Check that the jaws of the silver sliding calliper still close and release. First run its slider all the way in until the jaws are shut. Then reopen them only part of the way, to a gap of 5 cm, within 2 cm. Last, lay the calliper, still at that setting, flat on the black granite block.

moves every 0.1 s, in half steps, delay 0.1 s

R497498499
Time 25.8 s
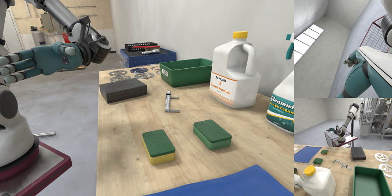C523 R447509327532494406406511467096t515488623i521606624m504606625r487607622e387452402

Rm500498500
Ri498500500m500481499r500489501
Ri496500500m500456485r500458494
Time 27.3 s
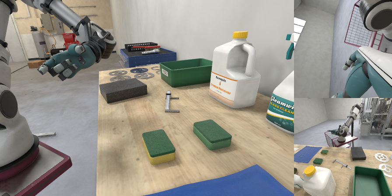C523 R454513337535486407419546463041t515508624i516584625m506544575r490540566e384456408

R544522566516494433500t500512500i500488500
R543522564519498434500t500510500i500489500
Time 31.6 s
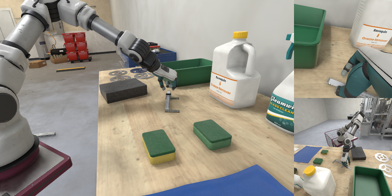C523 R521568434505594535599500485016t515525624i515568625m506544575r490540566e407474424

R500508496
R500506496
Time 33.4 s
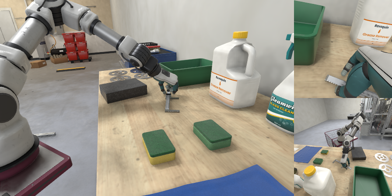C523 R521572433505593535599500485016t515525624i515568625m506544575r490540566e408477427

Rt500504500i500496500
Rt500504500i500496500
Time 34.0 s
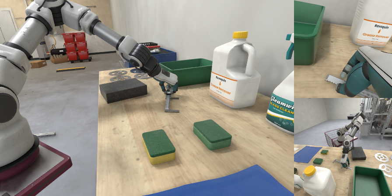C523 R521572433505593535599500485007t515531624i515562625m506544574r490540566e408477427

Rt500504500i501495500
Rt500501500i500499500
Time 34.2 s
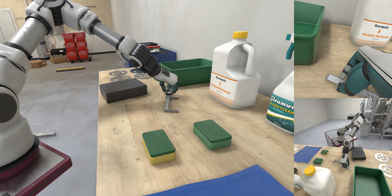C523 R521572433505593535599500485004t515533624i516559625m506544574r490540566e408477427

Rt500506498i500495498m500500499r500500499
Rt501507497i501494497m500500497r500500497
Rt500509498i501493498
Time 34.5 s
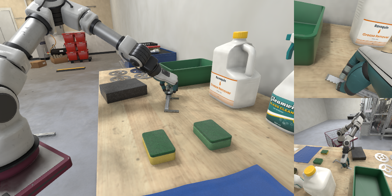C523 R521572433505593535599500485002t515533625i516558625m506544574r490540566e408477427

Rt500507498m500500497r500500497
Rt500505499i501495499m500500497r500500497
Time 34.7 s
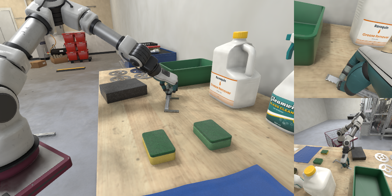C523 R521572433505593535599500485000t516536623i516555624m506544573r490540564e408477427

Rt500505498i501494498m500500497
Rt500506498m500500497r500500497
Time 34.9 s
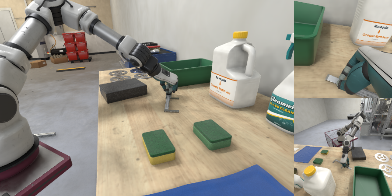C523 R521572433505593535599500485000t516538623i517553624m506544570r490540562e408477427

R497500493t500508497i501493497m500500497r500501497
R494498479t500509497i501492497m500500497
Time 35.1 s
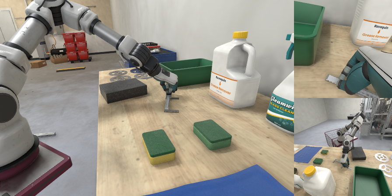C523 R521572433505593535599500485000t516538623i517553624m506544569r490540561e408477427

R492498460
R490498444m500500497r500501498
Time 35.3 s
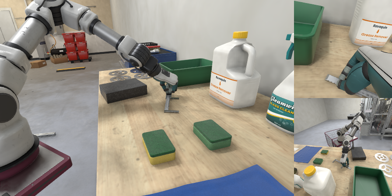C523 R521572431505593535599500485000t516538623i517553624m506544567r490541559e408477427

R487498430t500507497i501493497
R485498426t500509497i502492497m500501497r500501498e510496494
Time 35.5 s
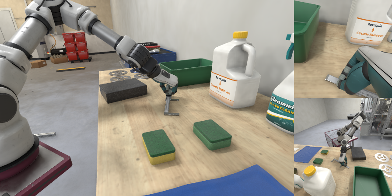C523 R520572427505593535599500485000t516538623i517553624m506544566r490541558e409477426

R488498434r500501499e514496492
R492498447e513498495
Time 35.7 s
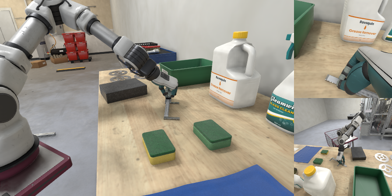C523 R519571417506593535599500485000t516538623i517553624m506544564r490542557e409476426

R493498466e509500496
R496498484e504500498
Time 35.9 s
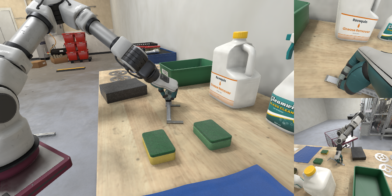C523 R518572413505593536599500485000t516539623i518553624m506545563r490543556e411476425

Rt500504499i500495498
Rt499503499i499497498
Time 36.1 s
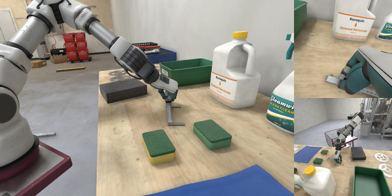C523 R518572410505593535599500485000t516539623i518553625m506545563r490543556e411476425

Rt500504499i500495498
R497502499t500506498i501493498
R497506499t500508497i501492497
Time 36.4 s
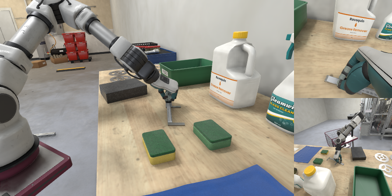C523 R518571410505593535599500485000t516539623i517553624m506545563r490543556e412475425

R497508503i501492497
R497508510
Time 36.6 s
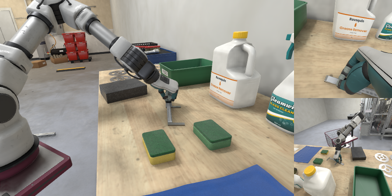C523 R518572409506593536599500485000t516538623i517553624m506545563r490543556e412476425

R500508526
R502510547
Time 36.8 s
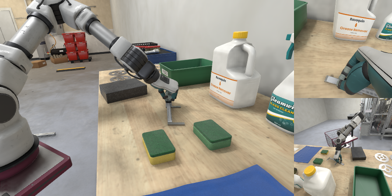C523 R518572410506593536599500484000t516538623i517553624m506545563r490543556e412476425

R505510561e489512511
R508512568e491512510
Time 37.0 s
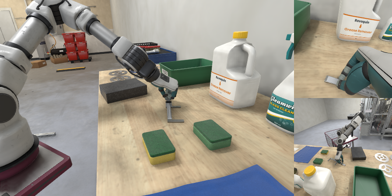C523 R519572416505593535599500484000t516538623i517552624m506545563r490543556e410476426

R508512572e492514512
R507512575e493514514
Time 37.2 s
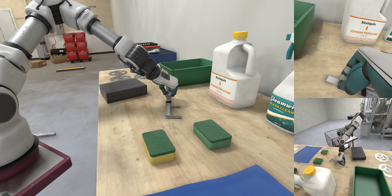C523 R520572423506593535599500484000t517538623i517552624m506545563r490543556e410476426

R507512575e494516513
R504512568e496516512
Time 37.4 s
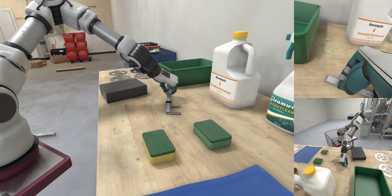C523 R521572430506593535599500484000t517538623i517552624m506545563r490543556e409477426

R504512557e497520514
R501512545e495526519
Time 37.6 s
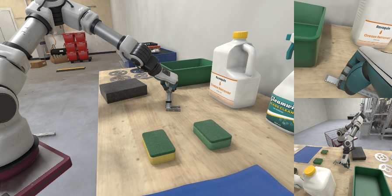C523 R522572436506593535599500484000t517538623i517552624m506545563r490543556e409477427

R499512529e493524520
R497510514
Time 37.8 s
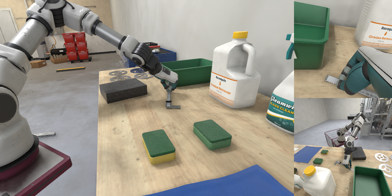C523 R523572440506593535599500484000t517538623i517552624m506545563r490543556e408479428

R495512509500500500500
R497512508
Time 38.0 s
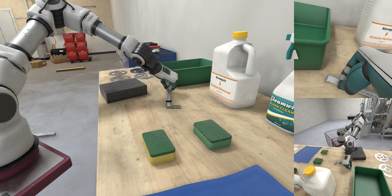C523 R523572440506593535599500484000t516538623i517552624m506545563r490543556e408479429

hold
hold
R492512481
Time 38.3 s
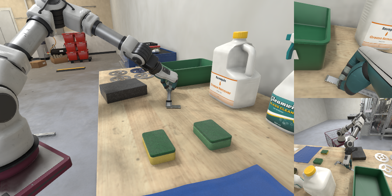C523 R523572440506593535599500484000t516538623i517552624m506545563r490543556e408480429

R490512454
R488512434
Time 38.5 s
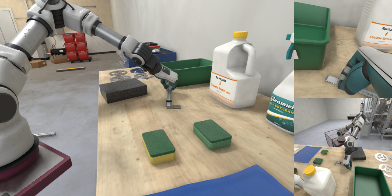C523 R522572439506593536599500484000t517538623i517552624m506545563r490543556e408479429

R489510435
R492504458
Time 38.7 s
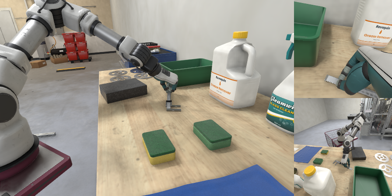C523 R521572433506593536599500484000t517538623i517552624m506545563r490543556e408479428

R496496484e502492495
Re500494496
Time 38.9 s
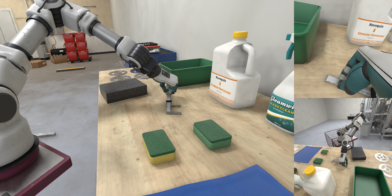C523 R521572428506593536599500484000t517538623i517552624m506545563r490543556e408479428

R497496499
Rt500508497i501493497
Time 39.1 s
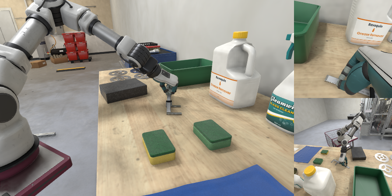C523 R521571428506593535599500484000t516538623i517553624m506545563r490543556e408478427

Rt500506498i501495498
Rt499504499i500497499
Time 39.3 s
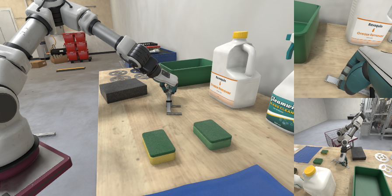C523 R521571428506593535599500484000t516538623i517553624m506545563r490543556e408478427

R497496499t499499501i499505501m500500501
Rt498483504i498520504m500499503r500500501
Rt499466503i497537503m500499503r500499504
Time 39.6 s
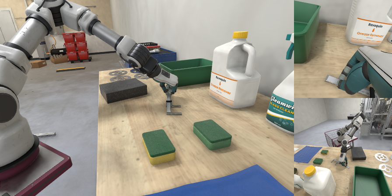C523 R521571428506593535599500484000t516538624i516555625m506545563r490543556e408477427

Rt499462502i498540500m500499505r500499506
Rt500466497i500527498m500499508r500499505
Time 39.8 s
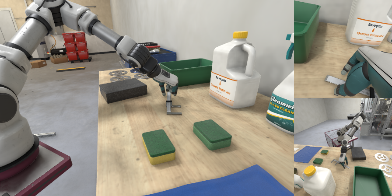C523 R521571428506593535599500484031t515516627i514580628m506544565r490542559e408477427

Rt500479496i501518496m500499508r500499505
Rm500500505r500499504
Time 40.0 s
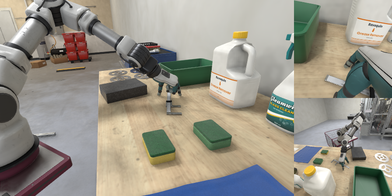C523 R521571428506593535599500484060t515495625i514598626m506543571r490541562e408478427

Rr500499503
hold
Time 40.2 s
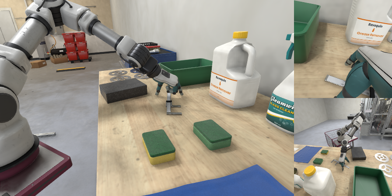C523 R521571428506593535599500484070t515489623i515605624m506543574r490541565e408478427

R498496496t500505501i500495501
R495492483t500511501i500489501
R495490465t500514500i500487501
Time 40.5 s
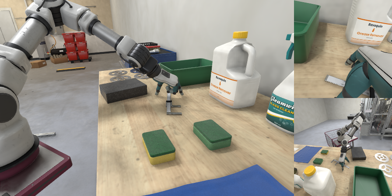C523 R521571427506593535599500484069t515490624i515604624m506543574r490540566e408478427

R493492445500498500500t500512497i500487494
R490496428t500510491i500487487e516494491
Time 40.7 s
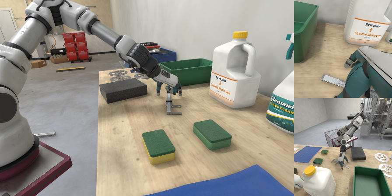C523 R520571424506593535599500484055t515499624i515594625m506543574r490540566e408477427

R489500431500498500500t501512483i501488483e520496492
R491504441t501509486i502490489e520502496
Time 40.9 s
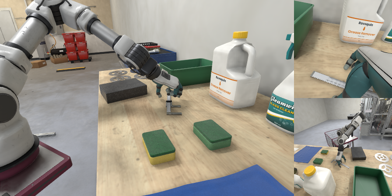C523 R519571416505593535599500485042t515507621i515584619m506543574r490540566e410476426

R493508457499498498500t500507491i501497495e520508501
R495512472t500504497i501497499e517512506
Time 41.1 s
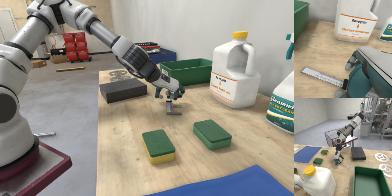C523 R519571410505593535599500486031t516514610i516577609m506543574r490540566e412476425

R497516486500498500500t499500500i500498499
R496516495t500503500i500495499m500500499r500500499
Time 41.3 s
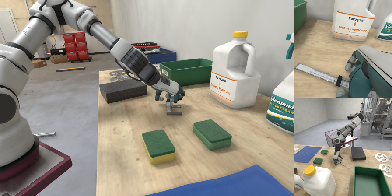C523 R518573407505593535599499487028t516517607i517576608m506543574r490540566e414477426

R496512502t500502500i500499500m500500501r500500501
R498510501t501502499i500501500m500500501
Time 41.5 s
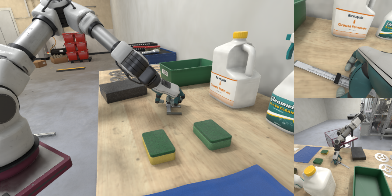C523 R518575406505593535599500487026t516517607i517573607m506543574r490540565e415479427

Rr500500501
Rt501501500
